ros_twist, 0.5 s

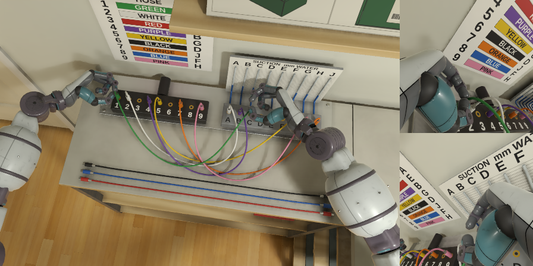R 938 -78 145, -1 92 -39, 100 1 0, 3, tips 24 42 133, 27 76 135, 9 54 93. L 942 355 78, 1 -93 -38, -100 -1 1, 0, tips 23 -48 134, 28 -67 136, 9 -54 87. Base. Camera 478 -9 1094, 34 6 -94, 16 -99 -1

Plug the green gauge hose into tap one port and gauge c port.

right_twist: {linear: {x: 0.000, y: 0.000, z: 0.000}, angular: {x: 0.00, y: 0.00, z: 0.00}}
right_gripper: {position: 0.003}
right_thumb: {thumb_x: 0.000, thumb_y: 0.000, thumb_z: 0.000}
right_index: {index_x: 0.000, index_y: 0.000, index_z: 0.000}
right_middle: {middle_x: 0.000, middle_y: 0.000, middle_z: 0.000}
left_twist: {linear: {x: -0.001, y: -0.002, z: -0.023}, angular: {x: -0.01, y: 0.01, z: 0.00}}
left_gripper: {position: 0.000}
left_thumb: {thumb_x: 0.000, thumb_y: -0.008, thumb_z: -0.004}
left_index: {index_x: 0.000, index_y: 0.007, index_z: -0.005}
left_middle: {middle_x: 0.000, middle_y: 0.000, middle_z: -0.004}
cmd_vel: {linear: {x: 0.000, y: 0.000}, angular: {z: 0.000}}
